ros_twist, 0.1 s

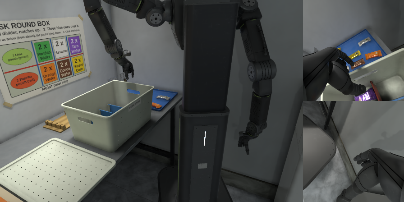R -40 -269 573, -21 0 -98, 98 0 -21, 81, tips 13 -10 103, 18 89 104, 3 90 105, -11 90 102, -24 88 86. L 154 362 969, -17 -12 -98, -92 37 12, 34, tips 13 -7 104, 13 -71 105, 5 -36 62, -8 -34 56, -17 -33 50. Base. Camera -981 261 1317, 91 -1 -41, -3 -100 -3

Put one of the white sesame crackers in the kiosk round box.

right_twist: {linear: {x: 0.000, y: 0.000, z: 0.000}, angular: {x: 0.00, y: 0.00, z: 0.00}}
right_gripper: {position: 0.081}
right_thumb: {thumb_x: 0.000, thumb_y: 0.000, thumb_z: 0.000}
right_index: {index_x: 0.000, index_y: 0.000, index_z: 0.000}
right_middle: {middle_x: 0.000, middle_y: 0.000, middle_z: 0.000}
right_ring: {ring_x: 0.000, ring_y: 0.000, ring_z: 0.000}
right_little: {little_x: 0.000, little_y: 0.000, little_z: 0.000}
left_twist: {linear: {x: 0.223, y: -0.069, z: 0.004}, angular: {x: 0.04, y: -0.09, z: -0.10}}
left_gripper: {position: 0.034}
left_thumb: {thumb_x: 0.000, thumb_y: 0.000, thumb_z: 0.000}
left_index: {index_x: 0.000, index_y: 0.000, index_z: 0.000}
left_middle: {middle_x: 0.000, middle_y: 0.000, middle_z: 0.000}
left_ring: {ring_x: 0.000, ring_y: 0.000, ring_z: 0.000}
left_little: {little_x: 0.000, little_y: 0.000, little_z: 0.000}
cmd_vel: {linear: {x: 0.000, y: 0.000}, angular: {z: 0.00}}
